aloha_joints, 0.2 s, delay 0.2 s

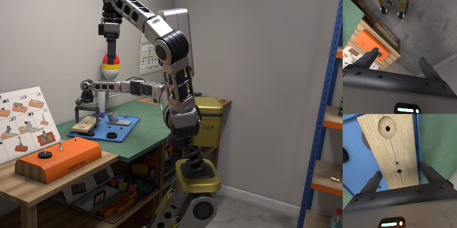R joints 78 63 -80 49 -93 86 -91, 471 -571 50, 0 0 -100, 97 -24 -1, 104. L joints 167 22 -123 74 155 -115 45, 308 147 514, 0 0 -100, 0 100 0, 110. Torso joints 407. Base. Camera 241 1430 696, -11 -95 -28, -99 10 7
[2.917, 0.391, -2.151, 1.291, 2.698, -2.013, 0.786, 1.00, 1.359, 1.104, -1.400, 0.853, -1.627, 1.499, -1.587, 0.94, 0.407, 0.000, 0.000, 0.000]

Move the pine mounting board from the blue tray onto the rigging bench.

[2.917, 0.391, -2.151, 1.291, 2.698, -2.013, 0.786, 1.00, 1.346, 1.107, -1.400, 0.859, -1.626, 1.483, -1.585, 0.94, 0.407, 0.000, 0.000, 0.000]
